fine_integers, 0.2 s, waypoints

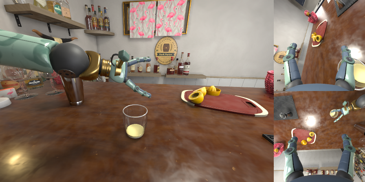R 390 -84 476, 0 0 -100, 0 100 0, 83, tips 0 -50 96, 0 49 97. L 398 22 176, 43 -87 -25, -57 -5 -82, 83, tips 0 50 96, 0 -49 97. Camera 123 13 236, 93 12 -35, 13 -99 0
39020,-8371,47619,-32,-31398,15,8320,0,-4950,9645,0,4898,9687,39768,2189,17552,11848,-21176,18864,8320,0,4966,9636,0,-4932,9671

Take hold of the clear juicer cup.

39018,-8359,47621,-32,-31409,5,8320,0,-4950,9645,0,4898,9687,38990,3616,16191,14480,-18478,18265,8320,0,4966,9636,0,-4933,9671
